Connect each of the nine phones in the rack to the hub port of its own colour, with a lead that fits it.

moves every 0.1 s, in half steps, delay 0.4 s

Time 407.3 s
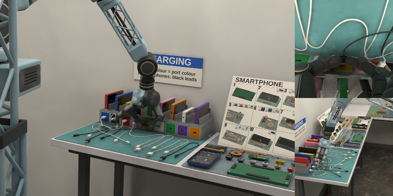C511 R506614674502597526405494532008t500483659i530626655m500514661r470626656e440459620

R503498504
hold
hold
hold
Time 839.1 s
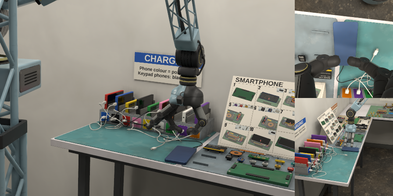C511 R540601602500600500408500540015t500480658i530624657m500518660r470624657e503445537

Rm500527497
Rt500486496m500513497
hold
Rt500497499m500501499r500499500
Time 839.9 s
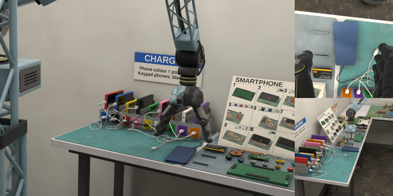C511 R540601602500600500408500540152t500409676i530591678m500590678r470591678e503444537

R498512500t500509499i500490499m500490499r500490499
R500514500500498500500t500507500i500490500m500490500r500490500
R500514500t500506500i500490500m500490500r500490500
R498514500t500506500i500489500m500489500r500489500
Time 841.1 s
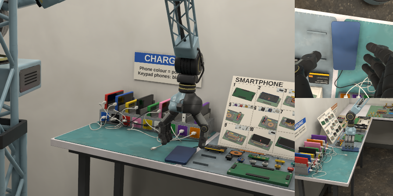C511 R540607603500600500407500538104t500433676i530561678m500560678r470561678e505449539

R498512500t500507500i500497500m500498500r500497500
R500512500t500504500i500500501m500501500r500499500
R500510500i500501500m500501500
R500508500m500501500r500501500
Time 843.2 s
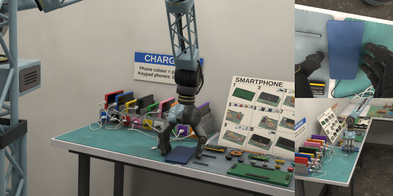C511 R539617603499600500406499535096t500440676i530559678m500558678r470558678e508457541

Rt500502500i500498500m500498500r500498500
R498502500t500505500i500495500m500495500r500495500
R498500500i500495500
Ri500495500m500495500r500495500
Rt500504500i500495500m500495500r500495500
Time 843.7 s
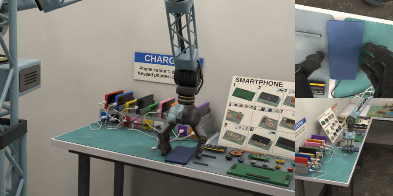C511 R539617603499600500407499536096t500439676i530558678m500558678r470558678e508456542

Ri500495500m500495500r500495500
Rt500505500i500495500m500495500r500495500
Rt500506500i500495500m500495500r500495500
Ri500495500m500495500r500495500
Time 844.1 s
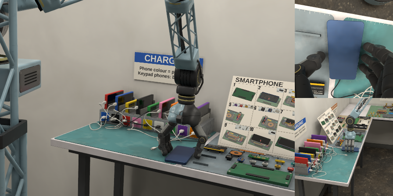C511 R539617603498600500406498535087t500443675i530552678m500552678r470552678e508456541

Rt500505500i500495500m500495500r500495500
Rt500506500i500495500m500495500r500495500
Rt500501500i500495500m500495500r500495500
Rt500503500i500499500m500499500r500499500
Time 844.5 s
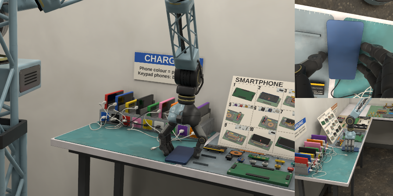C511 R539617603498600500406498535078t500446675i530547678m500547678r470546678e508456541

Rt500507500i500499500m500498500r500498500
Rt500512500i500497500m500497500r500497500
Rr500496499
R500498500t500512499i500495499m500495499r500495499
R500494500i500494499m500494499r500494499
R500488500
R500484498
R500482500i500494500m500494500r500495500
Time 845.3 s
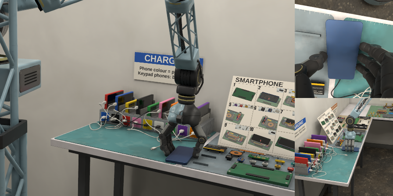C511 R539617603498600500406498535073t500448676i530545678m500544678r470544678e508456541

R500480500t500507500i500494500m500494500r500494500
R500482500t500507500i500494500m500494500r500494500
R500488500t500501501i500499500m500499500r500499500
R500494502t500502501i500498500m500497500r500498500
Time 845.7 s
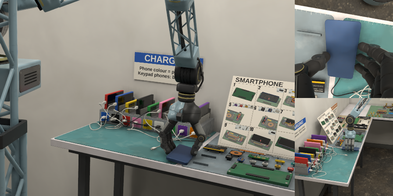C511 R539614603498600500406498535059t500457675i530540677m500539677r470539677e507454540

Rt500503501i500496501m500496501r500496501
R500500500
Rt500504500i500496500m500496500r500496500
Rt500505500i500495500m500494500r500495500
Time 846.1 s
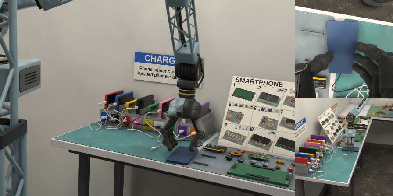C511 R539611603498600501406498535050t500462675i530535677m500535678r470535678e506452539

Rt500505500i500495500m500494500r500494500
Rt500505500i500495500m500495500
Rt500505500i500495500m500495500r500495500
Rt500505500i500495500m500495500r500494500
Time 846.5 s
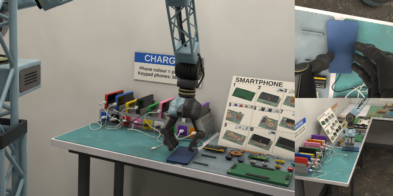C511 R539611603498600501406498535042t500465676i530531678m500530678r470530678e506453539

Rt500504500i500495500m500495500
Rt500504500i500495500m500495500r500494500
Rt500504500i500495500m500495500r500494500
Rt500504500i500495500m500495500r500494500
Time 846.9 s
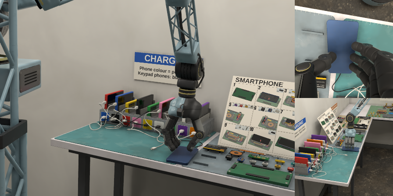C511 R539611603498600501406498535029t500471676i530525678m500524678r470524678e506453539

Rt500504500i500495500m500494500r500494500
Rt500504500i500495500m500494500r500494500
Rt500504500i500495500m500494500r500494500
Rt500504501i500495500m500494500r500494500
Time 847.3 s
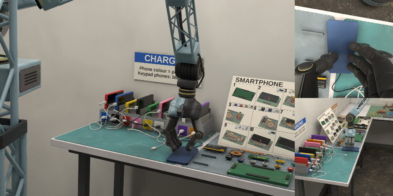C511 R539611603498600501406498535019t500476676i530519678m500518678r470517678e506453539

Rt500504501i500495500m500495500
Rt500505500i500495500
Rt500502500i500503500m500505500r500506500
R501496506502502500500t500498500i500508500m500510500r500510500
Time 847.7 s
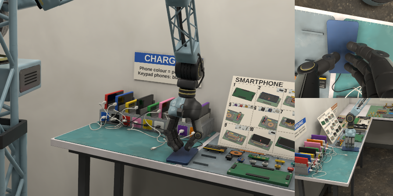C511 R539611603498600501406498535008t500480676i530513678m500511678r470510679e506453539

R505494513502506500500t500493500i500511500m500513500r500513500
R511492522504512499500t500491500i500511500m500512500r500511500
R516492529506516499500
R520490535508520498500m500504500
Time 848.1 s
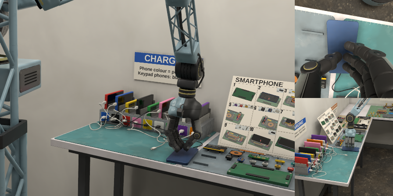C511 R539611603498600501407498536003t500484676i530511678m500510678r470510678e506452539

R520490537508522498500
R518492537508524500500
R518494537510526500500
R520496535510526500500
